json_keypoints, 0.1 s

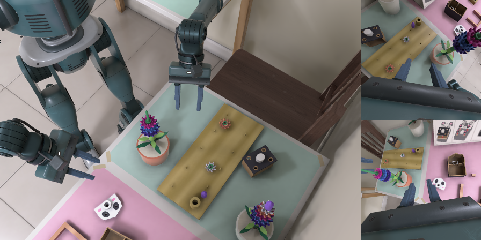R 549 -142 226, 34 51 -79, 63 -75 -21, 30. L 506 173 165, 43 -36 -83, -63 -77 0, 49. Camera 942 -131 1041, -41 26 -88, 56 83 -2
{"right": {"points": [508.0, -202.3, 320.6, 533.4, -122.7, 230.8, 564.9, -160.6, 220.3]}, "left": {"points": [455.0, 215.7, 265.0, 484.7, 146.4, 165.5, 528.2, 199.5, 165.2]}}

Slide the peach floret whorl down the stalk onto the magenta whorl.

{"right": {"points": [508.1, -202.3, 320.5, 533.5, -122.8, 230.7, 565.0, -160.6, 220.2]}, "left": {"points": [468.6, 254.6, 233.9, 500.2, 186.6, 134.1, 542.1, 241.0, 134.0]}}
